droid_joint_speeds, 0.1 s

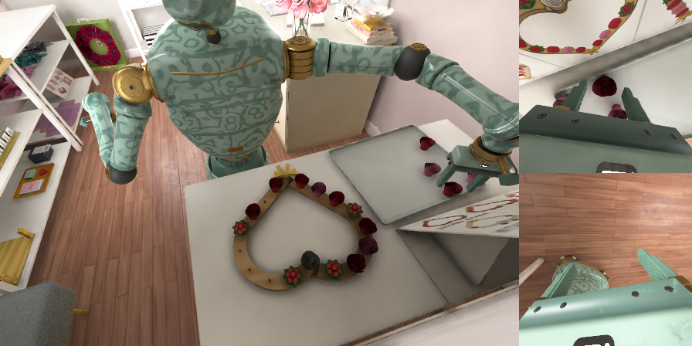R joints 38 27 141 126 89 139 30, -88 -485 698, -17 -6 -98, -93 -32 19, 110. L joints 109 71 -94 67 126 -108 3, 537 576 828, -1 0 -100, -46 -89 1, 62. Torso joints 166. Base. Camera 833 1 1398, -63 8 -77, 20 98 -6

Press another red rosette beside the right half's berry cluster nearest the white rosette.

[0.00, 0.00, 0.00, 0.00, 0.00, 0.00, -0.01, 0.00, -0.14, -0.01, 0.00, -0.03, -0.08, 0.19, -0.12, 0.43, 0.000, 0.000, 0.000, 0.00]
